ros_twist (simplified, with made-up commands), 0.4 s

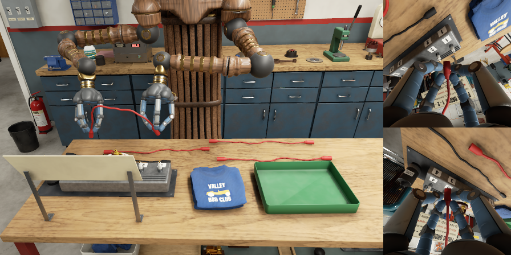R 643 -445 187, 56 8 -82, 18 96 22, 21, tips 0 -25 179, 26 0 179, 7 15 181, -10 -8 178. L 700 -148 226, 61 -11 -78, -9 97 -21, 19, tips 0 26 179, 29 2 181, 7 -13 176, -12 7 176. Base. Camera 1666 49 787, -86 -4 -51, -3 100 -3

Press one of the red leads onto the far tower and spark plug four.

right_twist: {linear: {x: 0.087, y: -0.088, z: 0.004}, angular: {x: 0.35, y: -0.31, z: -0.30}}
right_gripper: {position: 0.006}
right_thumb: {thumb_x: 0.000, thumb_y: 0.000, thumb_z: 0.000}
right_index: {index_x: 0.000, index_y: 0.000, index_z: 0.000}
right_middle: {middle_x: 0.000, middle_y: 0.000, middle_z: 0.000}
right_ring: {ring_x: 0.000, ring_y: 0.000, ring_z: 0.000}
left_twist: {linear: {x: 0.075, y: -0.214, z: -0.003}, angular: {x: -0.42, y: -0.31, z: 0.32}}
left_gripper: {position: 0.004}
left_thumb: {thumb_x: 0.000, thumb_y: 0.000, thumb_z: 0.000}
left_index: {index_x: 0.000, index_y: 0.000, index_z: 0.000}
left_middle: {middle_x: 0.000, middle_y: 0.000, middle_z: 0.000}
left_ring: {ring_x: 0.000, ring_y: 0.000, ring_z: 0.000}
cmd_vel: {linear: {x: 0.000, y: 0.000}, angular: {z: 0.000}}
